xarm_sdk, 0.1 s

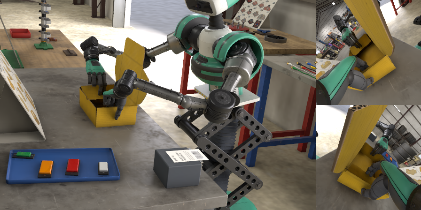R 546 -84 66, -1 19 -98, -3 98 19, 45, tips 15 17 125, 24 76 125, 6 77 125, -10 40 66, -22 39 59. L 537 142 47, 5 -15 -99, -2 99 -15, 5, tips 16 -34 124, 23 -55 125, 6 -54 125, -11 -43 55, -22 -42 51. Base. Camera 1019 1712 688, -36 -87 -34, -93 35 9
right.set_servo_cartesian([545.8, -83.5, 66.0, 169.3, 0.0, -178.2])
right.set_gripper_position(398)
right.move_thumb(15.1, 16.5, 124.5)
right.move_index(23.6, 76.4, 125.4)
right.move_middle(6.4, 76.6, 125.4)
right.move_ring(-10.0, 40.0, 66.0)
right.move_little(-21.7, 39.0, 59.3)
left.set_servo_cartesian([537.5, 142.2, 47.0, -171.6, 2.6, -178.7])
left.set_gripper_position(48)
left.move_thumb(15.8, -34.5, 124.2)
left.move_index(22.7, -55.4, 124.5)
left.move_middle(6.2, -54.5, 124.9)
left.move_ring(-10.6, -43.4, 54.6)
left.move_little(-22.3, -41.6, 50.8)
base.move(0.0, 0.0, 0.0)

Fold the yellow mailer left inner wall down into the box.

right.set_servo_cartesian([548.1, -85.4, 60.5, 163.4, -0.5, -178.2])
right.set_gripper_position(339)
right.move_thumb(15.1, 20.1, 124.5)
right.move_index(23.6, 71.4, 125.4)
right.move_middle(6.4, 75.9, 125.5)
right.move_ring(-10.0, 40.1, 66.6)
right.move_little(-21.5, 39.1, 59.3)
left.set_servo_cartesian([536.2, 143.3, 25.2, -172.0, 0.4, -178.7])
left.set_gripper_position(0)
left.move_thumb(16.2, -46.0, 120.8)
left.move_index(22.7, -53.5, 123.7)
left.move_middle(5.7, -51.0, 122.8)
left.move_ring(-10.7, -43.1, 56.1)
left.move_little(-21.8, -41.6, 51.1)
